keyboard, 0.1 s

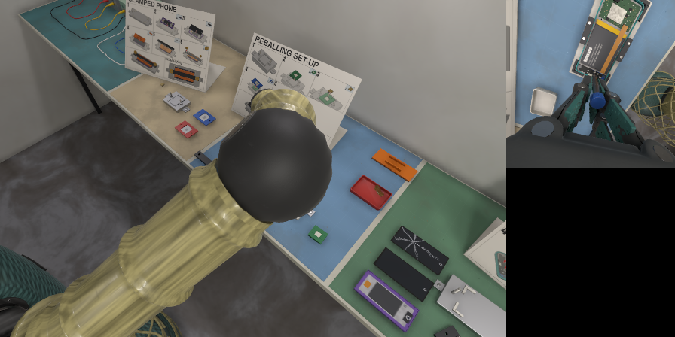R 32 761 574, 0 100 -1, -60 -1 -80, 8. Base. Camera 856, -1 81 58, 100 1 0

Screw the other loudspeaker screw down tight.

> a1 s3 q11 x2
